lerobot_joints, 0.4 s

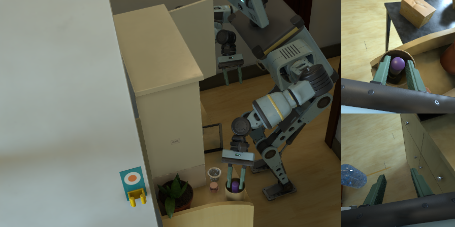R joints 129 12 -83 130 -114 54 48, 308 150 91, 11 75 -65, 99 -15 0, 50. L joints 18 123 -8 95 -114 53 90, 516 696 92, 38 66 -64, 86 -51 -1, 32. Torso joints 336. Camera 874 1626 1364, -13 -73 -67, -96 26 -10
{"right_j1.pos": 129.0, "right_j2.pos": 11.6, "right_j3.pos": -83.4, "right_j4.pos": 129.6, "right_j5.pos": -113.9, "right_j6.pos": 54.2, "right_j7.pos": 48.1, "right_grip.pos": 46, "left_j1.pos": 17.9, "left_j2.pos": 122.7, "left_j3.pos": -7.6, "left_j4.pos": 95.3, "left_j5.pos": -114.0, "left_j6.pos": 53.1, "left_j7.pos": 89.9, "left_grip.pos": 29, "t1.pos": 336.1}

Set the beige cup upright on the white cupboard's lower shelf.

{"right_j1.pos": 129.0, "right_j2.pos": 11.6, "right_j3.pos": -83.4, "right_j4.pos": 129.6, "right_j5.pos": -114.0, "right_j6.pos": 54.2, "right_j7.pos": 48.1, "right_grip.pos": 46, "left_j1.pos": 18.2, "left_j2.pos": 123.0, "left_j3.pos": -7.5, "left_j4.pos": 95.1, "left_j5.pos": -113.8, "left_j6.pos": 53.2, "left_j7.pos": 89.6, "left_grip.pos": 29, "t1.pos": 336.1}
